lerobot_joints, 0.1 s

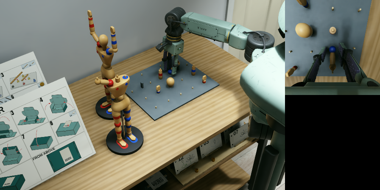R joints 49 91 -89 71 -84 89 -68, 836 -120 39, 0 11 -99, 100 0 0, 36. Torso joints 605. Base. Camera -206 700 1058, 63 -40 -66, -57 -82 -5
{"j1.pos": 48.9, "j2.pos": 90.7, "j3.pos": -89.3, "j4.pos": 71.0, "j5.pos": -84.0, "j6.pos": 88.7, "j7.pos": -68.2, "grip.pos": 30, "t1.pos": 604.7, "forward.pos": 0.0, "left.pos": 0.0, "turn_left.pos": 0.0}

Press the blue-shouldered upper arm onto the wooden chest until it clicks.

{"j1.pos": 49.0, "j2.pos": 90.0, "j3.pos": -89.8, "j4.pos": 71.2, "j5.pos": -84.5, "j6.pos": 87.8, "j7.pos": -68.2, "grip.pos": 30, "t1.pos": 604.7, "forward.pos": 0.0, "left.pos": 0.0, "turn_left.pos": 0.0}
